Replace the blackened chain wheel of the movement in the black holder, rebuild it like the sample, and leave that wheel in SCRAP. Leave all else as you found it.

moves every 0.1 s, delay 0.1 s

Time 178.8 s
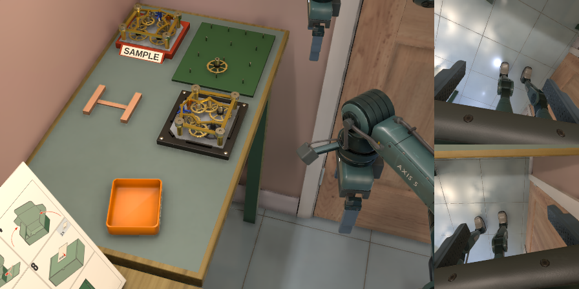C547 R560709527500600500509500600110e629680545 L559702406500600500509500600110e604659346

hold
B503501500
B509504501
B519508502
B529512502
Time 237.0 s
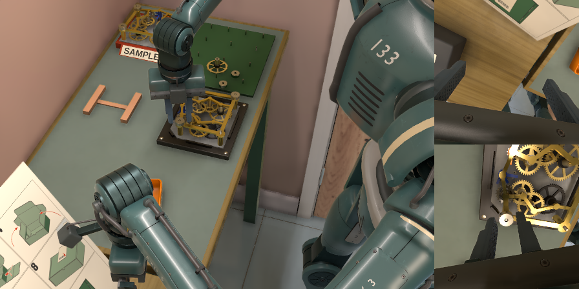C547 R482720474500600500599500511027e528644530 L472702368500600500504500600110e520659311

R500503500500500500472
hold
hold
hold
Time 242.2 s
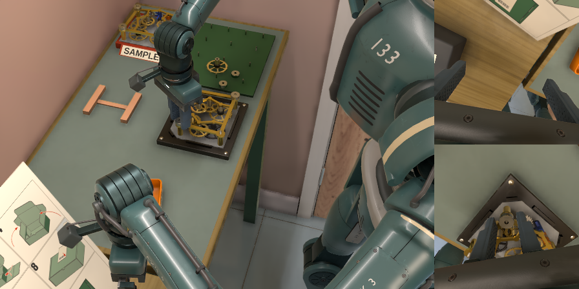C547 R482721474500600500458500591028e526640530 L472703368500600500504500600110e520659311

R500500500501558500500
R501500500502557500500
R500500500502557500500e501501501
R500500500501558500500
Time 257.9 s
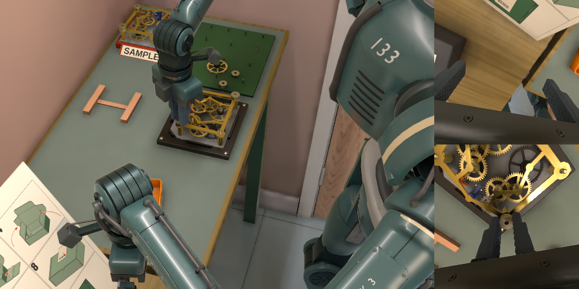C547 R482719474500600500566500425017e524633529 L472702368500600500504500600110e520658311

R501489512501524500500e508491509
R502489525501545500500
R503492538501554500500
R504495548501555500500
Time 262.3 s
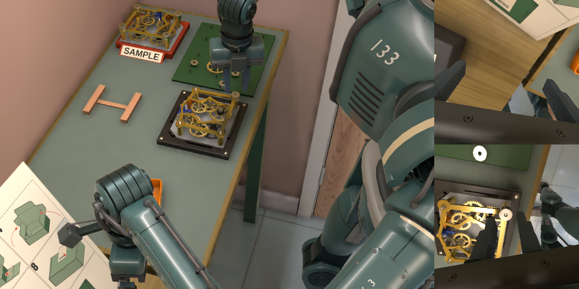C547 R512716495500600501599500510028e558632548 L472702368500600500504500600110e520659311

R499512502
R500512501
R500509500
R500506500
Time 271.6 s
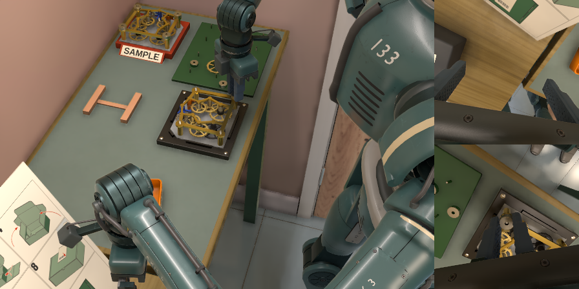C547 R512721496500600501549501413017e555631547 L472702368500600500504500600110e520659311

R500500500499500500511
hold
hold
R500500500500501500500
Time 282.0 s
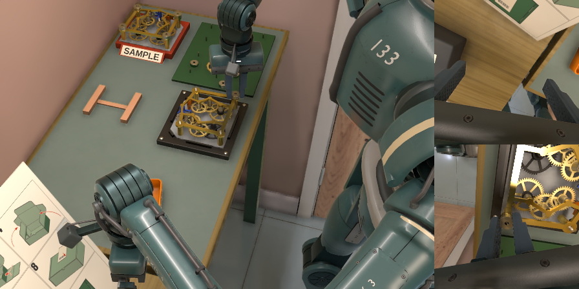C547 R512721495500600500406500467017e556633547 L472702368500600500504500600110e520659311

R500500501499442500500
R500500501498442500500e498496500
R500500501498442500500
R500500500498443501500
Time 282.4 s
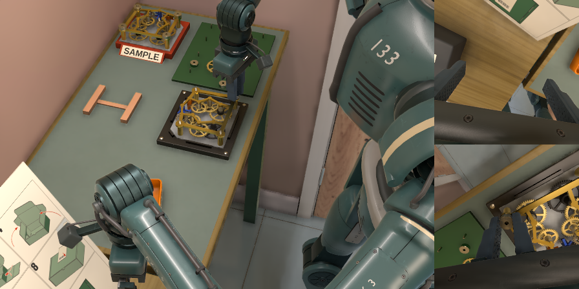C547 R512721495501600500463500407017e555631547 L472703368500600500504500600110e520659311

R500500500498443501500
R500500500498442501500e500496501
R500500500498442500500
R500499500498455500500
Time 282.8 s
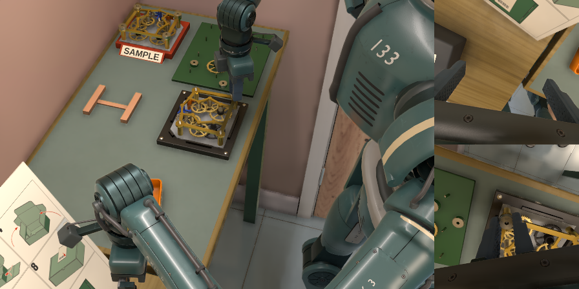C547 R512720495500600501546500411017e555630547 L472702368500600500504500600110e520659311

R500497500499478500500
R500496500500494500500
R500497500
hold
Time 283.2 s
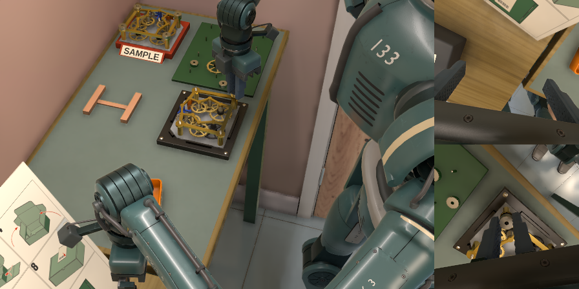C547 R512719496500600501562500422017e555630547 L472702368500600500504500600110e520659311

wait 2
R500496500
R500493500500503500500
R498491502500522500500
R496492506501543500500
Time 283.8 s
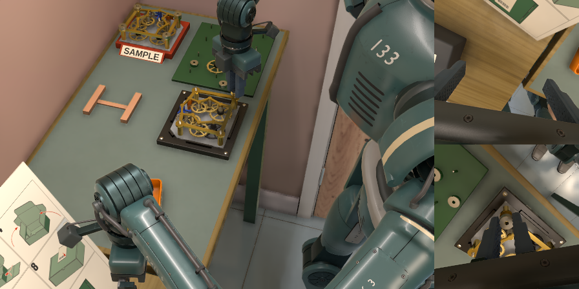C547 R512717496500600500558500418017e557630548 L472702368500600500504500600110e520659311

R493494510502553499500
R490496514502554499500e504497502
R489498516501554500500e504497501
R488500516501554500500
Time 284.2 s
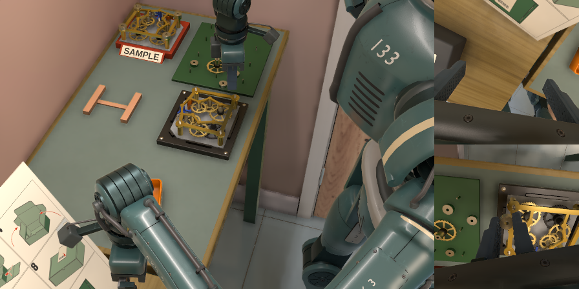C547 R509715501501600500485500401017e559629548 L472702368500600500504500600110e520659311

R489502516501555500500
R488503516502555499500
R489505516502555499500
R488505515502554500500
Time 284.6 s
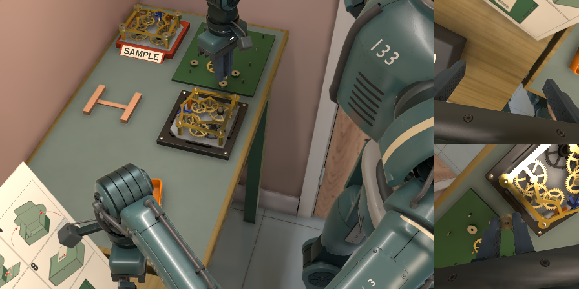C547 R504716508501600500417500444017e560630548 L472702368500600500504500600110e520659311

R489507515501554500500
R489508515501554500500e497499500
R490510514501555499500e495498499
R490510513502555499500
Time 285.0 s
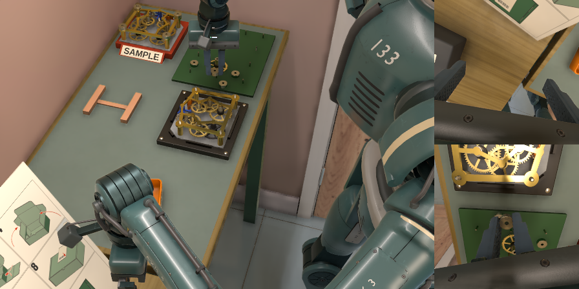C547 R500719515500600500402500521017e558630548 L472702368500600500504500600110e520659311

R492513512502554499500
R493514511501554500500
R494516509501555500500
R495516506501555500500
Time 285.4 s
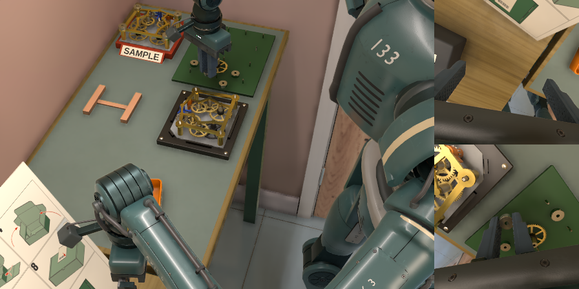C547 R496724520500600500448500585017e556632547 L472702368500600500504500600110e520659311

R498513503502555499500e494503498
R499510502502551499500e494501498
R499508501501532500500e495502498
R500507500e498503499
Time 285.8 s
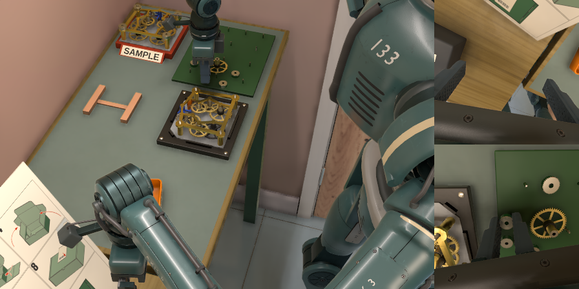C547 R495730521500600500521500598017e553634546 L472702368500600500504500600110e520659311

R500504500500502500500e500501500
Re500500500
R500501500
hold
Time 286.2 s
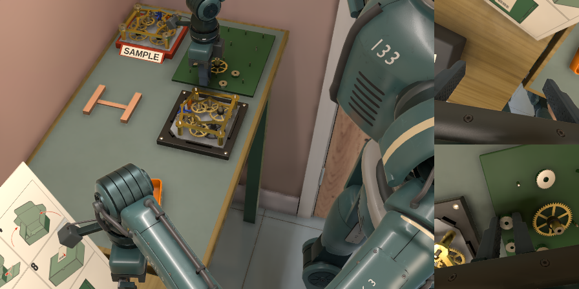C547 R495731521500600500525500597017e553634546 L472702368500600500504500600110e520659311

R500501500500500500511
hold
hold
hold
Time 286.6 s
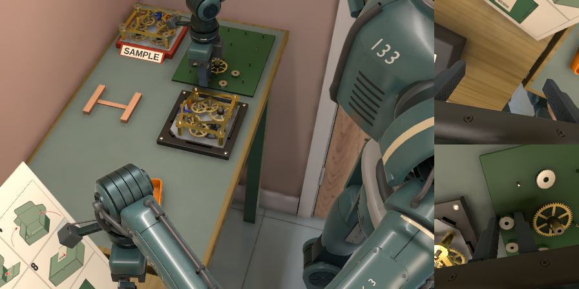C547 R495732521500600500525500597028e553634546 L472702368500600500504500600110e520659311

R500499500
R500493500
R500486499
R501479496
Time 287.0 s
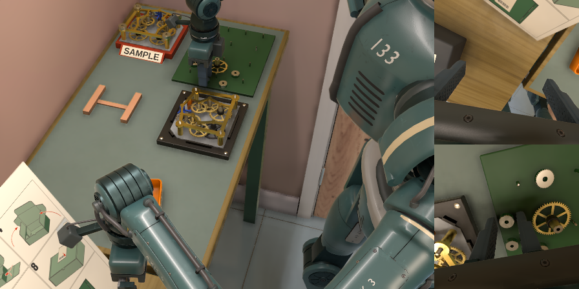C547 R495729521500600500525500597028e554633547 L472702368500600500504500600110e520659311

R502474490500500500509
R503472477
R506474465
R508483458e487495496
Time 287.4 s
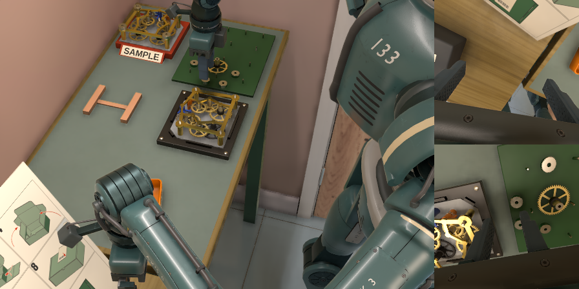C547 R497717511499600500525500597037e556631547 L472702368500600500504500600110e520659311

R508493458
R506502467
R504508478
R502507489
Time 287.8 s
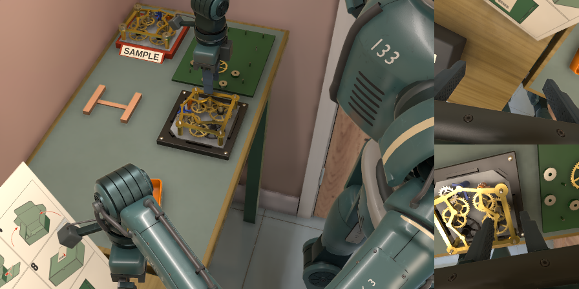C547 R499717497499600500525500597037e549631545 L472702368500600500504500600110e520659311

hold
hold
hold
R499507501
R499513501500499500500
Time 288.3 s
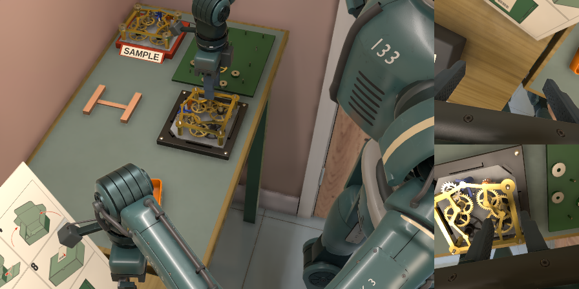C547 R499718496499600500525501597037e548632545 L472702368500600500504500600110e520659311

R500513501
R500509500
R500506500
R500503500
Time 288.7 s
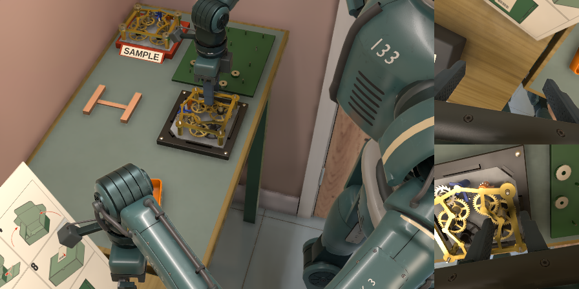C547 R499723496500600500524500597037e547633544 L472702368500600500504500600110e520659311

hold
hold
R500500500500500500462
hold
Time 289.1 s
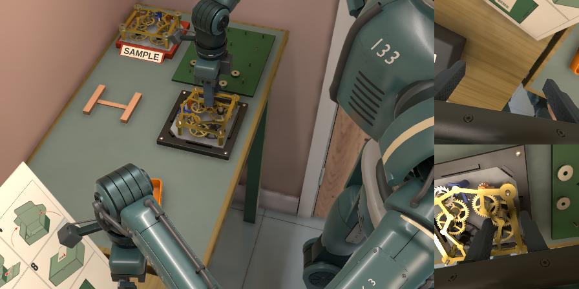C547 R499723496499600500524500597035e547633544 L472702368500600500504500600110e520659311

hold
hold
hold
R500498500
R500495500
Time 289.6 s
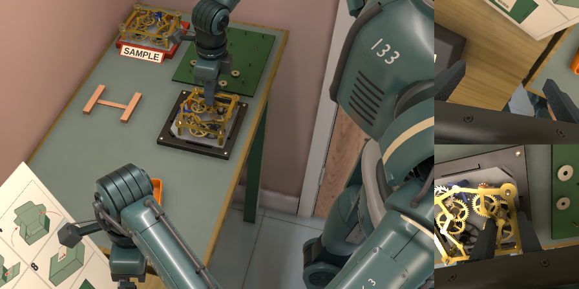C547 R499723496500600500524500597029e547633544 L472702368500600500504500600110e520659311

R500490500
R500487500
R500490500
hold
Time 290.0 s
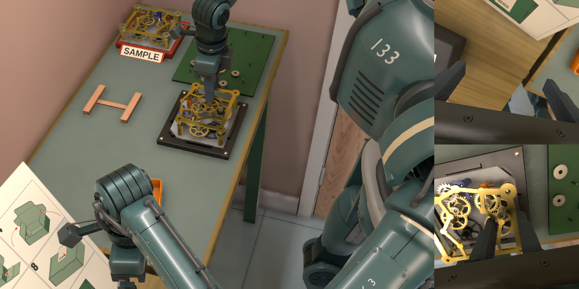C547 R499719496499600500524500597029e548632545 L472702368500600500504500600110e520659311

R500499500
hold
R498498500
R490493502
R479488505
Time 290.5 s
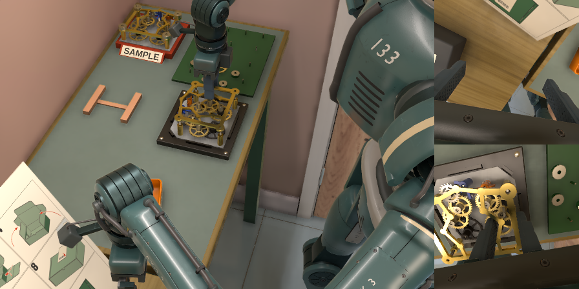C547 R497718497500600500524500597029e548632544 L472702368500600500504500600110e520659311

R466489509
R455494512e476496488
R451499513500501500500
R450501513
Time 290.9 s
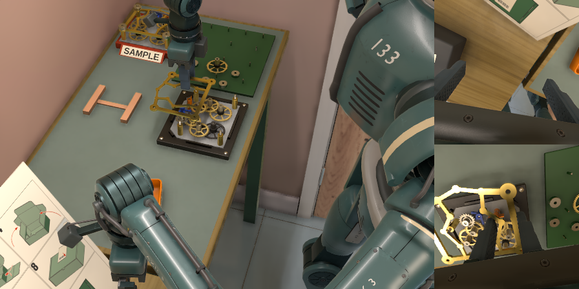C547 R483715501500600500525500597029e542631542 L472702368500600500504500600110e520659311

R451504513
R450507513
R451511513
R452514513
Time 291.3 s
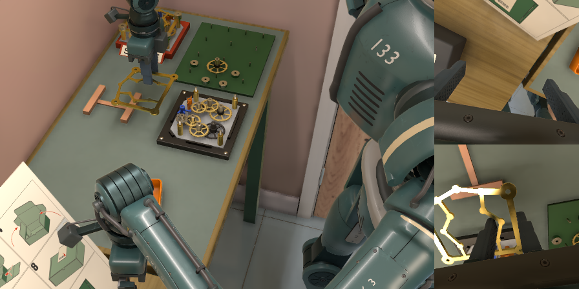C547 R462717507500600500525500597029e529633533 L472702368500600500504500600110e520659311

R457518512e471517465
R463522510500500501500e473519461
R475523506
R486521503500500501500
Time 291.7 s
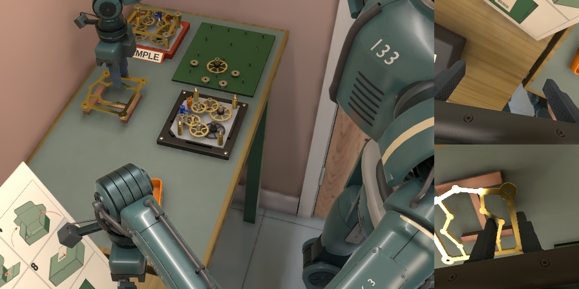C547 R444726512501600500525500597029e514643515 L472702368500600500504500600110e520659311

R495514502
hold
R500500501
hold
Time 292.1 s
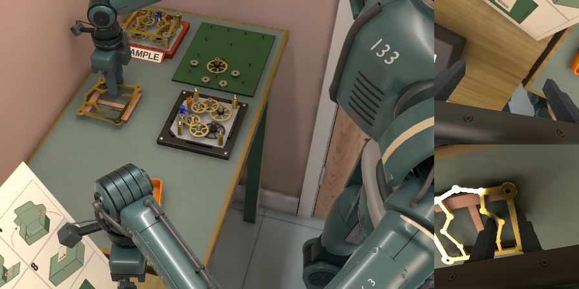C547 R443730513500600500525500597029e513646511 L472702368500600500504500600110e520659311

hold
R502503501
R504506501
R503505501
R501502501
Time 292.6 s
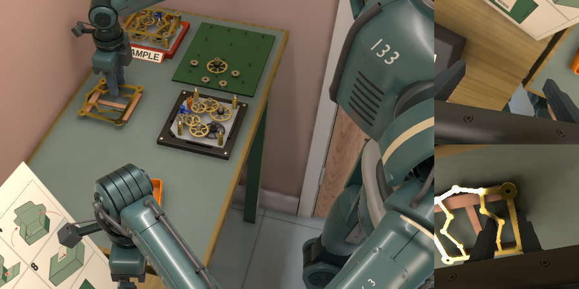C547 R444731513500600500525500597029e513647512 L472702368500600500504500600110e520659311

hold
R501503501
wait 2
R501503501500500500510
R501503501500500500509
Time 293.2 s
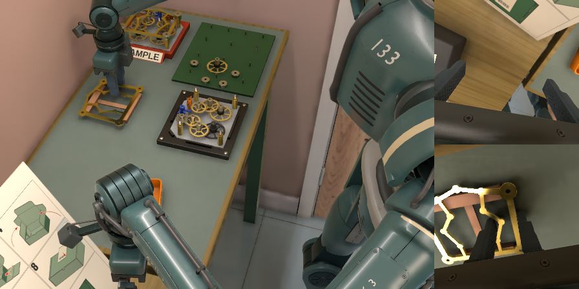C547 R444731513500600500525500597030e513647512 L472702368500600500504500600110e520659311

hold
hold
R500496500
R500490500
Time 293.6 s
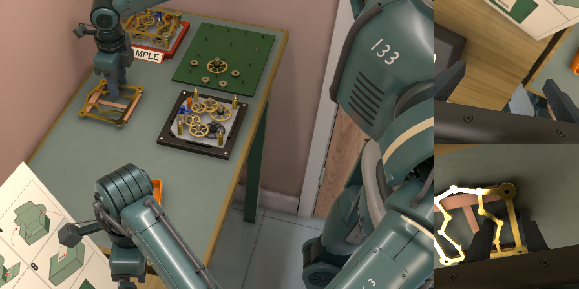C547 R444732513500600500525500597038e513647512 L472702368500600500504500600110e520659311

R503483498
R508477493500499500500
R517476487500497500480
R529477479500497500500
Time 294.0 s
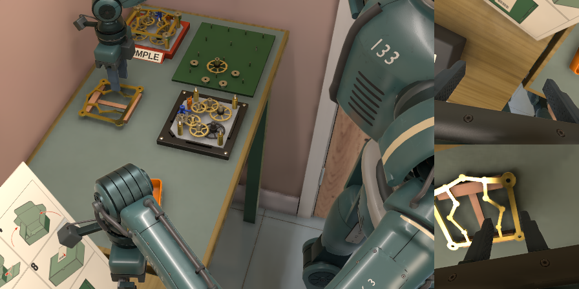C547 R446724511499600500524500597037e516643517 L472702368500600500504500600110e520659311

R538481473500497499500e520478528
R541485469500497499500e518481522
R542490468500497499500
R542494468500497499500
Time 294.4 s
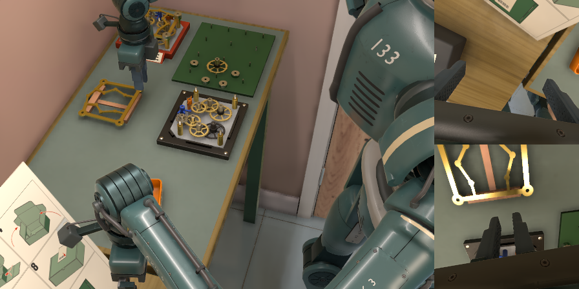C547 R463716497499600500519500598018e526632530 L472702368500600500504500600110e520658311

R541498469500497499500
R539502470500497499500
R533505475500497500500
R524509482499497500500e500500500
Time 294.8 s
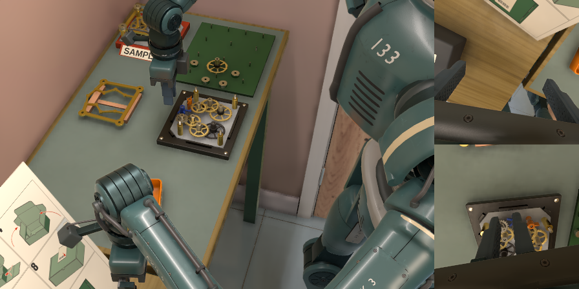C547 R479717484499600500515500599018e529632533 L472702368500600500504500600110e520659311

R514509490499498499500e498502498
R505504495e499503499
R501501498500499500500e499501499
hold
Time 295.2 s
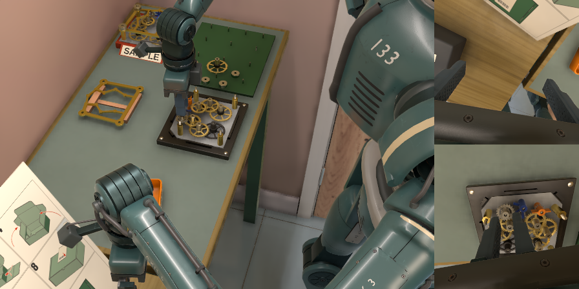C547 R483719481500600500513500599018e529633533 L472702368500600500504500600110e520659311

hold
R499506500
R499512500
R499512500
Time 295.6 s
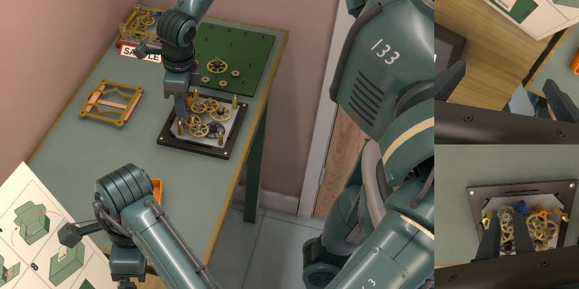C547 R482721481500600500512500599018e528634532 L472702368500600500504500600110e520659311

R499509500
R500506500
R501503500
R500501500
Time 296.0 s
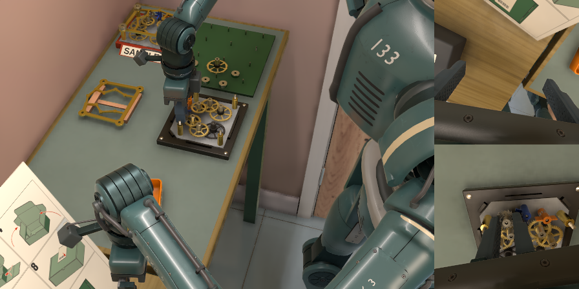C547 R482724481499600500512500599018e528635532 L472702368500600500504500600110e520659311

hold
R500500500500500500482
hold
hold
hold
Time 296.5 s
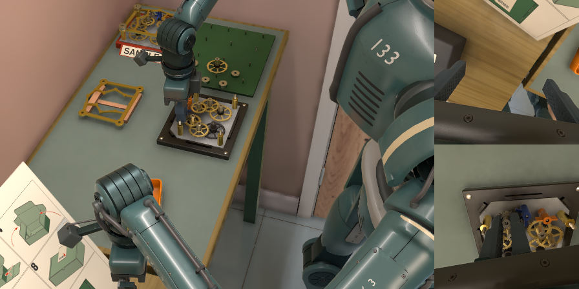C547 R482724481500600500512500599010e528635532 L472702368500600500504500600110e520659311

R500499500
R500496500
R500492500
R500486500
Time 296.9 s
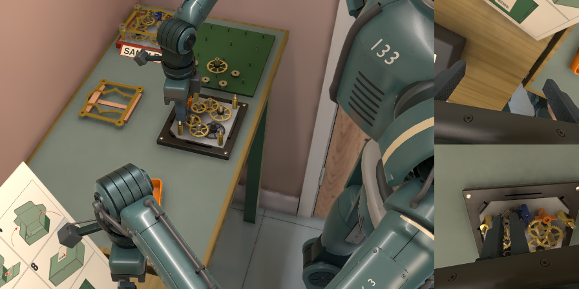C547 R482724481499600500512500599010e528635532 L472702368500600500504500600110e520659311

R500482500
R500479500
R501478501
R507481508
